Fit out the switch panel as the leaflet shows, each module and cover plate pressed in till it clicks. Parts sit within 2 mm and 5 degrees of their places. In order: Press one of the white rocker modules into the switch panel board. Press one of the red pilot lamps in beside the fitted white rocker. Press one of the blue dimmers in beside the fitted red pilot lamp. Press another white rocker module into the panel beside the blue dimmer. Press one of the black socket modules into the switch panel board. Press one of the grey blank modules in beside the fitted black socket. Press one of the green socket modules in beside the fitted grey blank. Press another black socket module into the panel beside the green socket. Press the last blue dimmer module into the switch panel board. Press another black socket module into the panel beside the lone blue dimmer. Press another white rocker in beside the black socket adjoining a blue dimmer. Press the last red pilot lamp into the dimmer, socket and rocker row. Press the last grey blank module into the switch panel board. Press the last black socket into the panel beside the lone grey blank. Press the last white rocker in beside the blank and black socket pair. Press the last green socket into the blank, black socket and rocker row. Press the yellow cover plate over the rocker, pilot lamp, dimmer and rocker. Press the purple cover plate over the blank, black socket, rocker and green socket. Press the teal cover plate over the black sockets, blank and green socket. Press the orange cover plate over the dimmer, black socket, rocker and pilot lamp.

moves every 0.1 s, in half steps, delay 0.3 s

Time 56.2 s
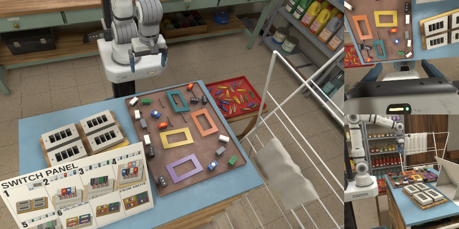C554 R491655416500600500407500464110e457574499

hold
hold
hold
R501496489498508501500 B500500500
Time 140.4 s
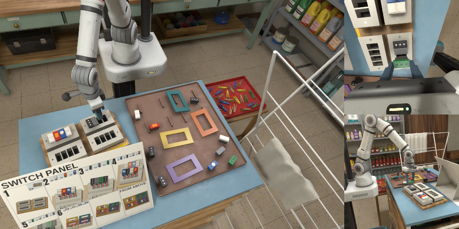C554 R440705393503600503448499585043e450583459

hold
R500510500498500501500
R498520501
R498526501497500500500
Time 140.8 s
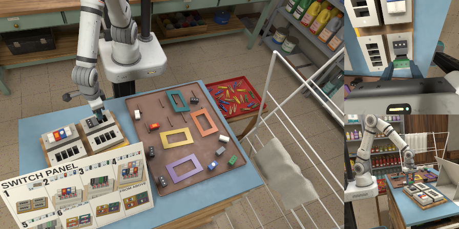C554 R440706393503600503448499585043e450583458

R500528500
R500532500
R500536500
R500540500
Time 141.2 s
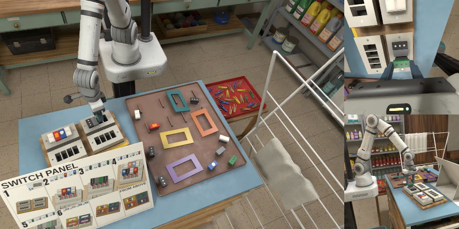C554 R440710393503600501448500585043e450584456

R501540502
R501532502
R501524502
hold
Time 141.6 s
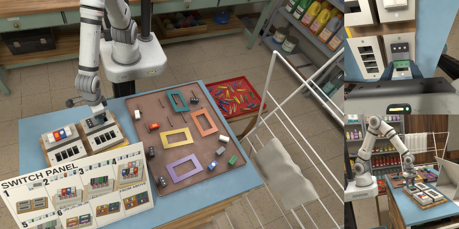C554 R440717393503600501448501585044e449587452

hold
R501510502
R500500500
R500496500
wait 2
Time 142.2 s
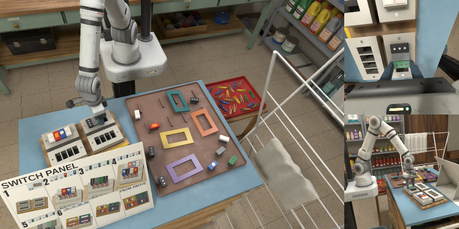C554 R440717393503600501448501585043e449587451

R500496500501500502511
hold
hold
hold
R501496502
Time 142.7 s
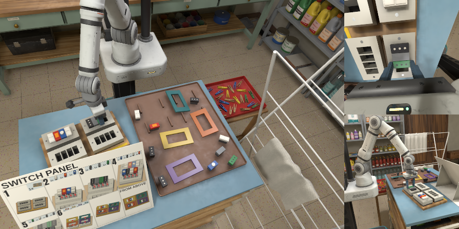C554 R440717393502600501448500585050e449587451

R505478503
R517458507500496500500
R541448517500490500503
R568452526500484500500
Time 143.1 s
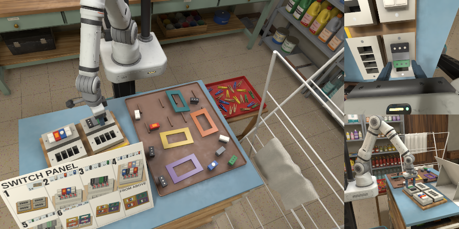C554 R440716393502600501448500585054e449587452

R588464535500478500500
R599480538500474500500
R603492540499472498500
R606500540499472498500
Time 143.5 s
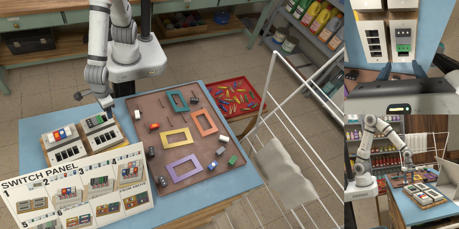C554 R450706397502600501440500580057e453582461

R608502542500472500500
R608504542500474500500
R606504540499474498500
R606504540500472497500
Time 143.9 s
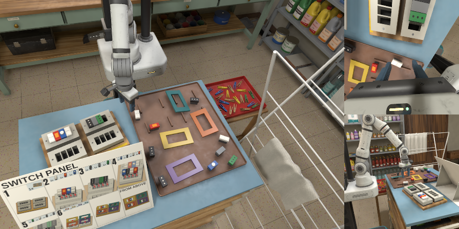C554 R473704405501600501425500567057e461579469

R606504540502472499500
R606504540500472500500
R606504540500472500500
R608504542500472497500
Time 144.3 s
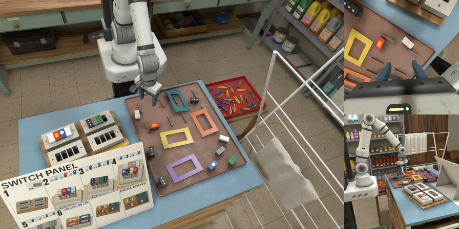C554 R492705413501600500415501553057e468579472

R609504541500474497500
R608504539502474499500
R608506539500472500500
R606512538500472500500
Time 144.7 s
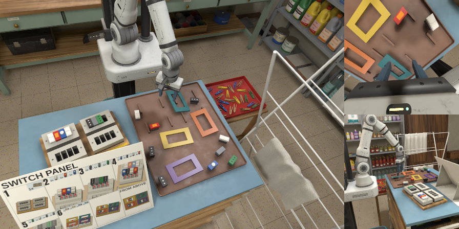C554 R515706422500600500406500534057e476580473

R598522537502474499500
R586530532502478499500
R558538521500486497500
R532540512499492498500
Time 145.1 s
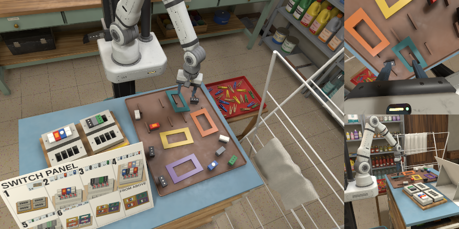C554 R537707430499600500401499515057e487582473

R514532504
R506520500
R500512500
R498508501
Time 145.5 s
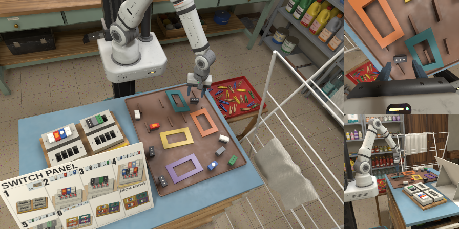C554 R550714435500600500400500504057e498587471

R500506500
R500504500
hold
hold
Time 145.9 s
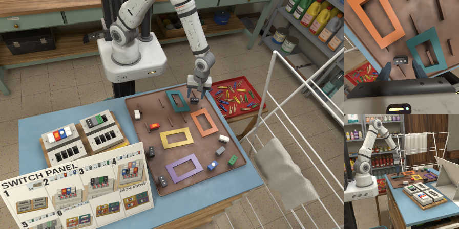C554 R551718435500600500400500503057e500589470

hold
R503514500
R503526500503502500500
R503526500
R500518500
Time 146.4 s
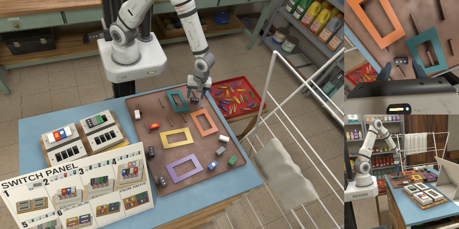C554 R551718435500600500400500503057e500589470

R498510501
hold
hold
hold
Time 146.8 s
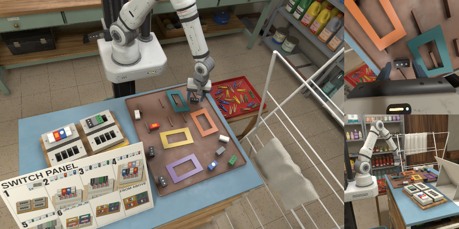C554 R551722435500600501400500504057e503591468

R500498500500500500477
hold
hold
R500500500
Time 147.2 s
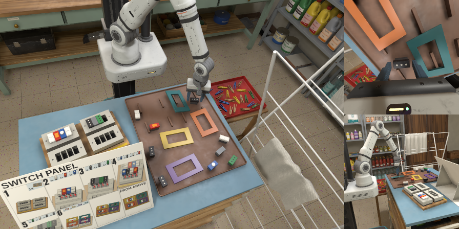C554 R551723435500600501400500504057e503591468

hold
hold
R500488500
R497466500
R489440496500502500500
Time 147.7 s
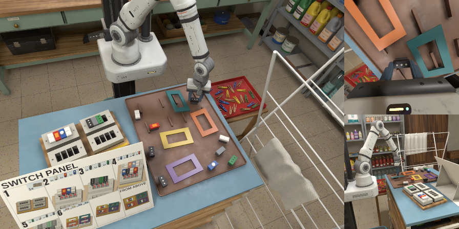C554 R551723435500600501400500504043e503591468

R477420491500506500500
R457416484500512500500
R434424475500518500500
R414444468500522500500
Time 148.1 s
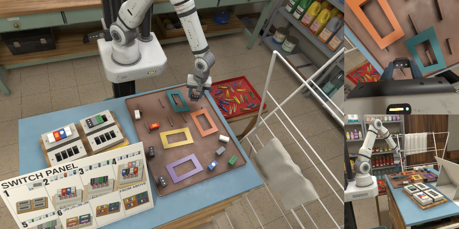C554 R550717435500600501400500505043e499588470

R400464464500526503500
R395482461500528503500
R394494460498528501500
R394500460498528501500
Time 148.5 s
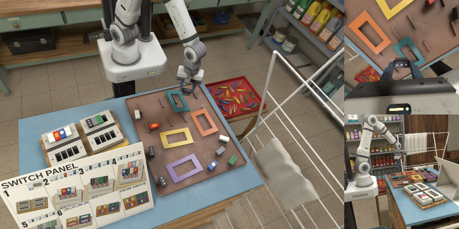C554 R535700429501600501402501519043e484581476

R392502461500528503500
R392502461500530503500
R391502459498530501500
R392502458498528501500
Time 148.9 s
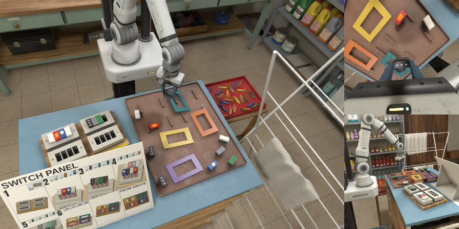C554 R512698421501600501408500539043e473578478

R394502460498528501500
R394502460500528503500
R391502459501528502500
R391502459501528502500
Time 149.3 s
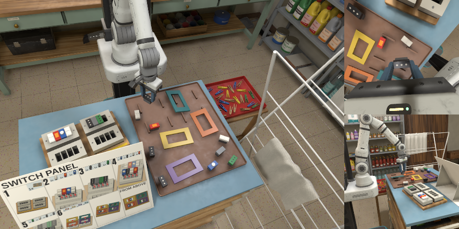C554 R490699413501600500418501557043e466577477

R392504458498530501500
R395506458498528501500
R401508462500526503500
R416514467500522503500
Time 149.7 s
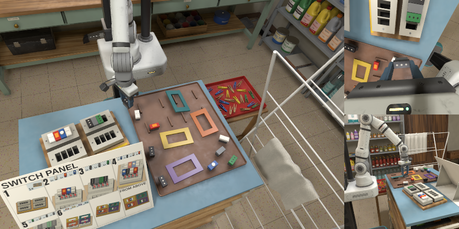C554 R470699405501600501430500571043e460578473

R439520476498516501500
R463522485498510501500
R483520493
R499514498
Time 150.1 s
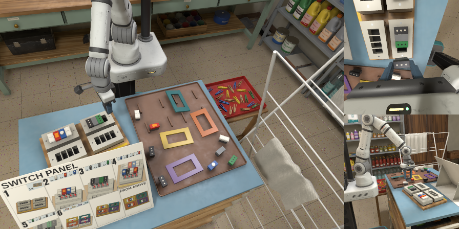C554 R448701397501600501445500584043e455580467

R502510499
R500508500
hold
R501502502
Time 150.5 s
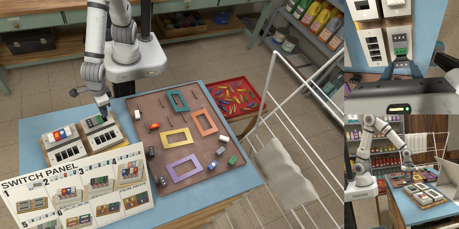C554 R445705396500600500448500585043e453581463

hold
hold
hold
R500512500
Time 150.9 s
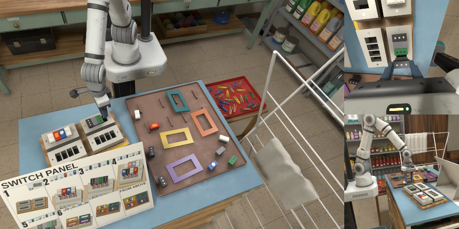C554 R445706396500600500448500585043e453582462

R500524500
R500528500
R500528500
R500530500
R500536500
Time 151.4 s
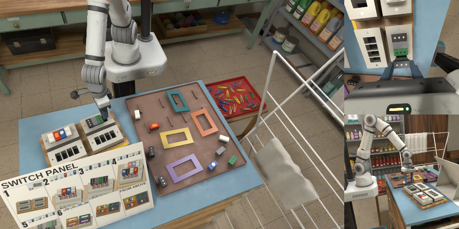C554 R445708396500600500448500585043e452582460

R501540502
R501542502
R500532503
hold
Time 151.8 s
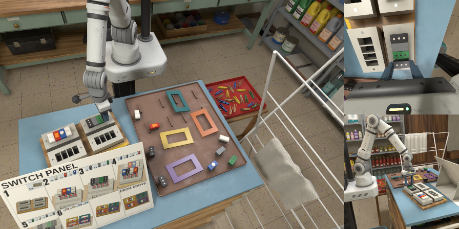C554 R445715396500600500448500585043e452585455

R501524502503500500500
hold
hold
R501510502
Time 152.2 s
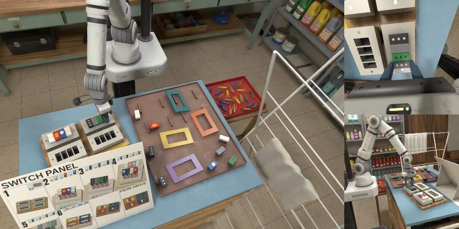C554 R445717396500600499448501585044e452586453

R501500502
R501498502
hold
hold
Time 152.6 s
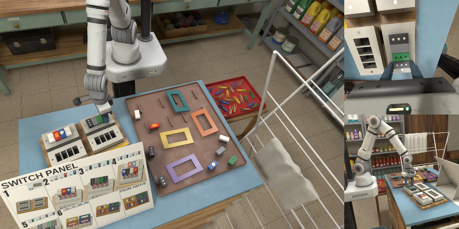C554 R445717396500600500448500585043e452586453

R501498502500500500511
hold
hold
hold
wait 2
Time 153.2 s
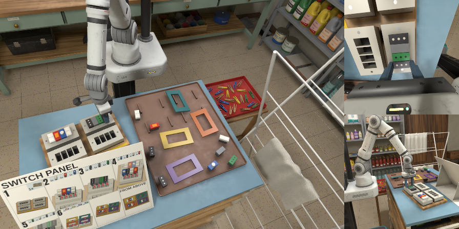C554 R445717396500600500448500585050e452586453

R503488500
R509466498500496500500
R528450489500488500503
R553448478502478499500
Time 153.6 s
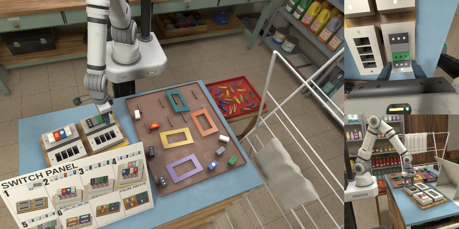C554 R445717396500600500448500585054e452585453

R573458468502470499500
R588472464500466500500
R594486461500462500500
R596496462500460500500
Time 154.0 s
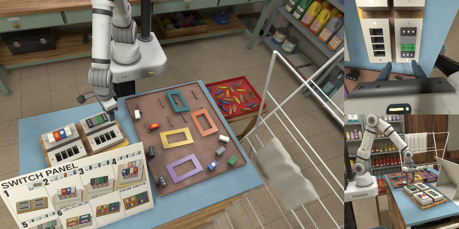C554 R453707393500600501438500579058e455583458

R595500460500460500500
R595502460500462497500
R595502460500462497500
R594504461499462498500
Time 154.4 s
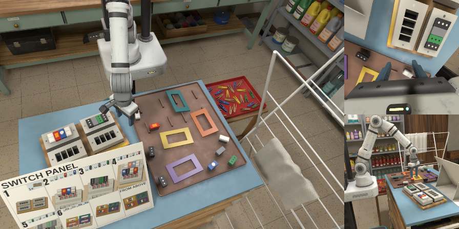C554 R470704385499600500421499562057e462585455

R595504463499462498500
R595502463500462500500
R595502460500460500500
R595502460499460498500
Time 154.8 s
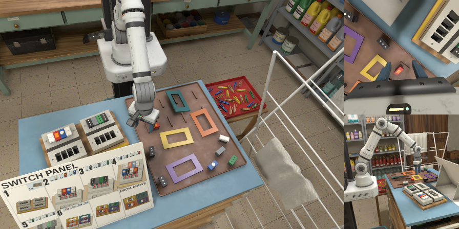C554 R493705376500600500406500534057e471589448

R595502460499462498500
R595502460499462498500
R596504462500462500500
R596504462500462500500
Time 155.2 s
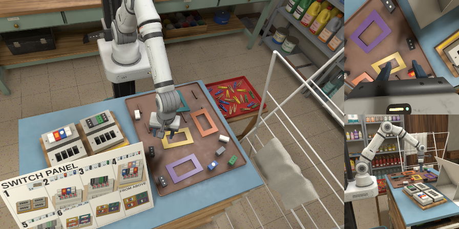C554 R513705368500600500400500505057e481596441

R595502460499462498500
R595502460500460497500
R595504460500460497500
R595508460499462498500
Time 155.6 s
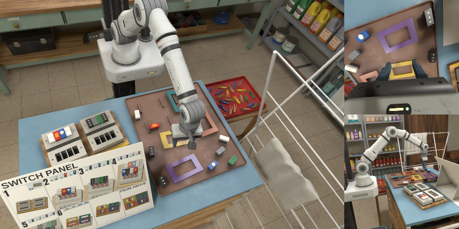C554 R531706361499600500402499481057e492606434

R592514463499464498500
R586524465500466500500
R569534472500472500500
R542540482499484498500
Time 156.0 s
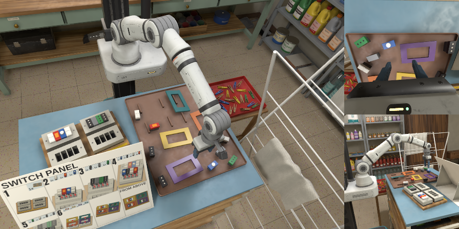C554 R553707351500600500413500451057e503621427

R518534493499492498500
R505522496
R502516499
R500510500
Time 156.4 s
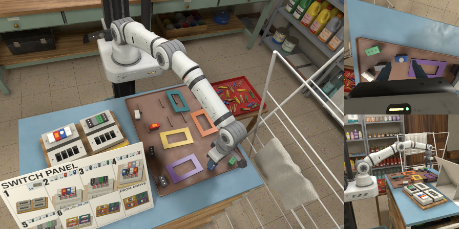C554 R565713347499600501422500437057e512642422

R498506501
R500504500
hold
hold
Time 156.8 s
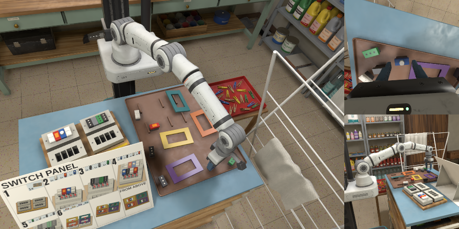C554 R566718346500600501423500436057e513644421

hold
hold
R497512503
R497524503
R496526501
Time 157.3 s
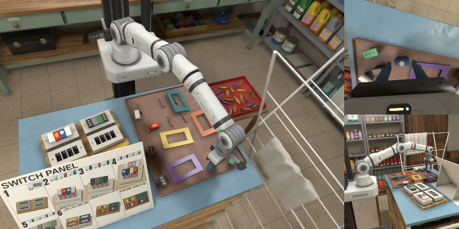C554 R566718346500600501423500436057e513645421

R497520500
R500510500
hold
hold
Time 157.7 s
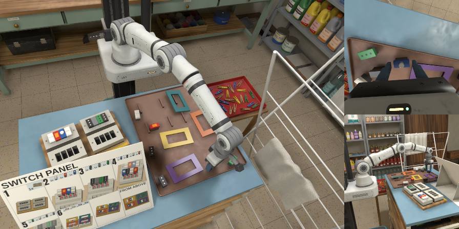C554 R565722347500600501423500436057e513645421

hold
R498500501497500500477
hold
R500498500500500500500
hold
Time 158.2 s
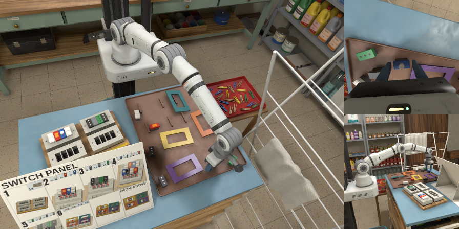C554 R565723346500600501423500436057e513646421

R500500500
hold
R498496501
R496480501500502500500
